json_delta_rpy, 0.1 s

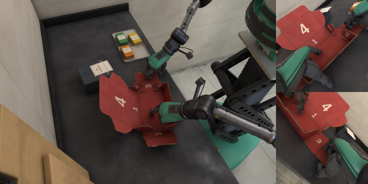R 454 -74 -1, 12 5 -99, 91 39 13, 28, tips 16 17 106, 16 76 107, 6 44 75, -10 40 66, -22 39 60. L 448 152 19, -8 -22 -97, -93 36 -1, 96, tips 15 12 123, 24 -105 124, 6 -108 125, -10 -40 66, -21 -39 60. Base. Camera 631 572 743, -9 -61 -79, -99 15 0

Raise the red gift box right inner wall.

{"right": {"position": {"x": 2.7, "y": -0.2, "z": -0.1}}, "left": {"middle": {"middle_x": 0.3, "middle_y": 0.9, "middle_z": 1.0}}}
